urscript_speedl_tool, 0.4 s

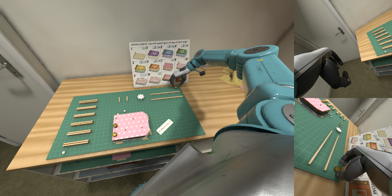R 209 475 571, 1 100 0, -99 1 11, 30, tips 15 24 125, 23 69 125, 7 69 126. L -504 163 -103, 0 100 0, 60 0 -80, 13, tips 17 -27 107, 17 -67 108, 6 -44 74. Base. Head -37 47. Camera 518, 0 73 68, 100 0 0

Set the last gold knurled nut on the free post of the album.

speedl(in_tool([0.001, 0.003, 0.045, 0.00, 0.00, 0.00]), a=5) # right
rq_move(201) # right
set_thumb([0.002, 0.013, -0.001]) # right
set_index([0.000, -0.005, 0.000]) # right
set_middle([0.000, -0.008, -0.001]) # right
speedl(in_tool([0.000, 0.000, 0.000, 0.00, 0.00, 0.00]), a=5) # left
rq_move(220) # left
set_thumb([0.000, 0.000, 0.000]) # left
set_index([0.000, 0.000, 0.000]) # left
set_middle([0.000, 0.000, 0.000]) # left
set_base([0.000, 0.000, 0.000])
set_head([0.00, 0.00])
